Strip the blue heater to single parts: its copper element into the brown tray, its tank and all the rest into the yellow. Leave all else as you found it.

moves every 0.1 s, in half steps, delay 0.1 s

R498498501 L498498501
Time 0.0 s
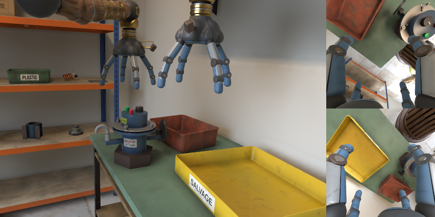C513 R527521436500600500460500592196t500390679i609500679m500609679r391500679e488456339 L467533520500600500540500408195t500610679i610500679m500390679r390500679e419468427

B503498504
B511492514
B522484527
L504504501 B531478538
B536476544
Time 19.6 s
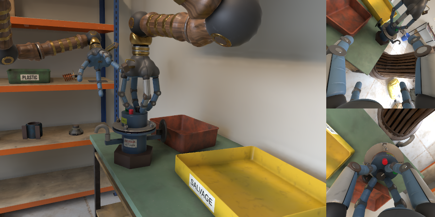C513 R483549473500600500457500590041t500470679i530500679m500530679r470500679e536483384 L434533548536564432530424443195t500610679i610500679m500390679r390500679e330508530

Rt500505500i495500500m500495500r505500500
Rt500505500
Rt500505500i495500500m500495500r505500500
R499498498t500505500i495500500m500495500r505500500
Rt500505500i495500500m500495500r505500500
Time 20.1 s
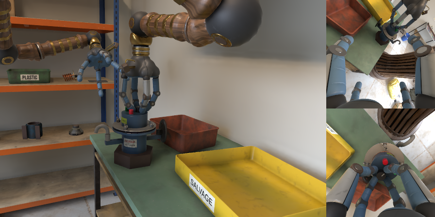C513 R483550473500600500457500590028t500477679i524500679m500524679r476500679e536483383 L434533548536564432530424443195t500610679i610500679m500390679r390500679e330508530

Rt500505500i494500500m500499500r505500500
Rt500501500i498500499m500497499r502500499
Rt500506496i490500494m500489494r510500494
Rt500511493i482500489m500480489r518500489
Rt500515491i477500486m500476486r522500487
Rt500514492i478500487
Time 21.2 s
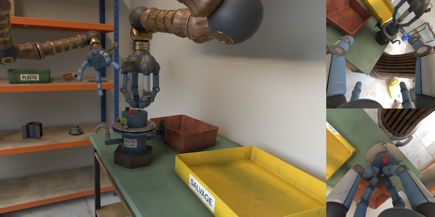C513 R484544473500600500457500590022t500480678i521500678m500522679r479500678e537481383 L434533548536564432530424443195t500610679i610500679m500390679r390500679e330508530

R560496480500506500500
R582514474500512500500
R592526470500516500500
R594532469500518500500e503498438
R594536471500520500500e502498444
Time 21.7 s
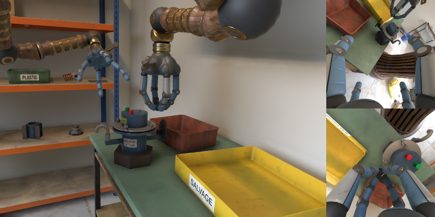C513 R506549466499600500467500594022t500480678i521500678m500522679r479500678e540480368 L435533548536564432530424443195t500610679i610500679m500390679r390500679e330508530

R593536473501520498500e498502449
R592538470501520498500e497506453
R592538470501520498500e495506459
R592540470501520498500e495504465
R592540470500520500500
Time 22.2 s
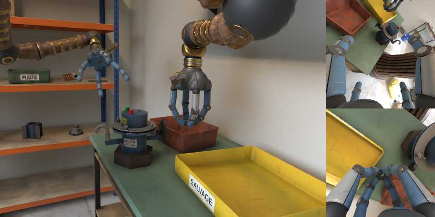C513 R531559459500600500486500599022t500480678i521500678m500522679r479500678e538481355 L434533548536564433530424443195t500610679i610500679m500390679r390500679e330508530

R592542470500520500500
R591542472501520498500
R589544474501520498500i479502488m502477487r520501488
R587548471501520498500e495506494 L499498498
R585552472503518497500
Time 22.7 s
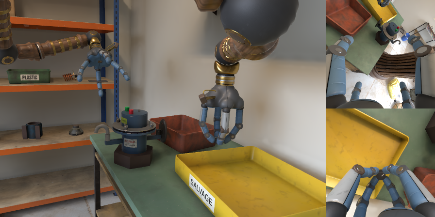C513 R556572452499600500505501600022t500481678i521500678m500522679r480500678e537483351 L434533548536564433530424443195t500610679i610500679m500390679r390500679e330508530

R580554475503516497500
R564556481501512498500
R546554486501506498500
R523550494
R507544498
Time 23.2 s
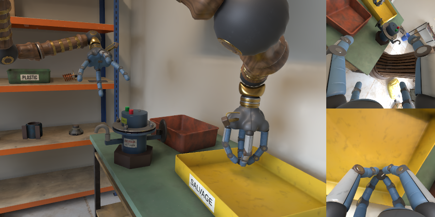C513 R572587447499600500514500599022t500481678i521500678m500522679r480500678e534488354 L435533548536565433530424443195t500610679i610500679m500390679r390500679e330508530

R498540499e495512517
R496534499
R499518498
hold
hold
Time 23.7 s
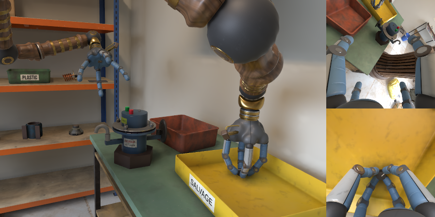C513 R572595447500600500514500599022t500481678i521500678m500522679r480500678e533490356 L434533548536564432530424443195t500610679i610500679m500390679r390500679e330508530

hold
Rt500507496i489501494m500488494r510501495
Rt500499500i499500500m500499500r501500500
Ri501500500m500501500r499500500
Rt500499500i501500500m500501500r499500500
R498498499500498500500t500498499i502500499m500502499r498500499
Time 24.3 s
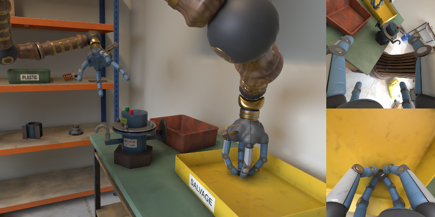C513 R572595447500600501514499599026t500479678i523500679m500524679r478500679e533490356 L434533548536564432530424443195t500610679i610500679m500390679r390500679e330508530

R498494499t500497499i502500499m500502499r498500499
R499476498500500500500t500493500i507500499m500506499r493500499
R497452497500502500500i506500500m500505500r494500501
R486430498500502500500t500495501
R468420501500502500500i502500501e514474481
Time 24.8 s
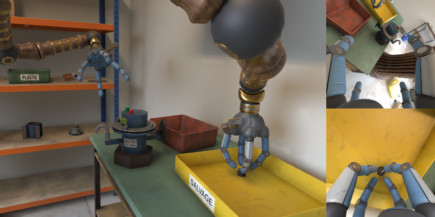C513 R571585447500600501514499599039t500471678i529500678m500529678r471500678e534487352 L434533548536564432530424443195t500610679i610500679m500390679r390500679e330508530

R443422502e510478480
R424430505499504502500r499500500e505486483
R410440507499506502500
R406448508
R402454507499504502500
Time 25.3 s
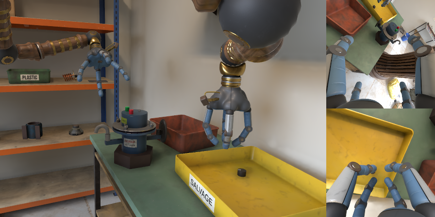C513 R551567450501600501517499599040t500470679i530500679m500530679r470500679e535484346 L434533548536564432530423443195t500610679i610500679m500390679r390500679e330507530

R400456507499506502500
R398460506498506501500e499508512
R398464508498504501500e498508520
R398466508499504504500e495512524
R396466507499506504500
